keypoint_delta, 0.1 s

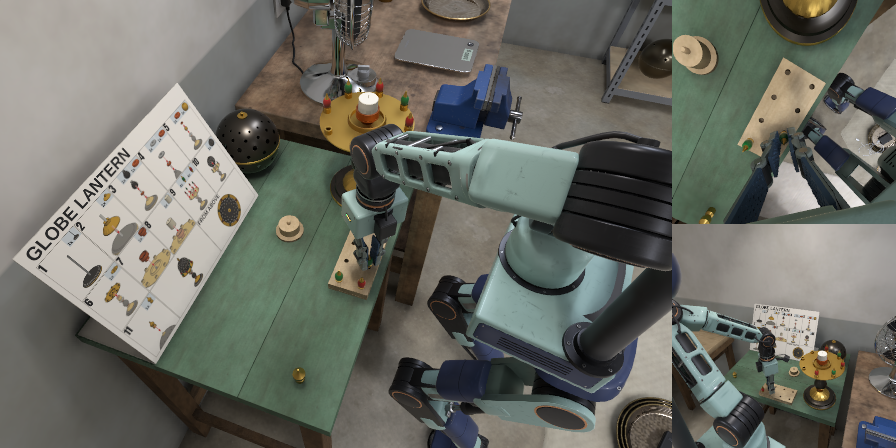R 61 745 492, 0 100 0, 90 0 43, 15. Camera 799, 0 79 61, 100 0 0

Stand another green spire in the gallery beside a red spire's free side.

R497463505504500502496500498
